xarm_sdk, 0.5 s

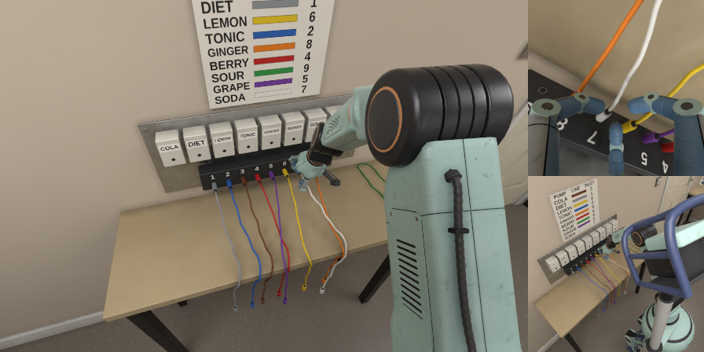R 597 -108 929, 43 0 -90, -3 100 -2, 32, tips 0 -24 133, 22 12 132, -19 11 132. Base. Camera 52 187 1515, 69 -20 -69, -28 -96 0
arm.set_servo_cartesian([597.0, -108.4, 928.7, -179.0, 25.4, -178.0])
arm.set_gripper_position(190)
arm.move_thumb(0.0, -24.0, 132.8)
arm.move_index(22.0, 12.3, 132.4)
arm.move_middle(-19.4, 11.2, 132.4)
base.move(0.0, 0.0, 0.0)

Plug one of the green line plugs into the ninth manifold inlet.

arm.set_servo_cartesian([550.7, -158.6, 957.8, -190.4, 16.1, -214.1])
arm.set_gripper_position(181)
arm.move_index(20.0, 12.0, 132.3)
arm.move_middle(-19.8, 11.4, 132.5)
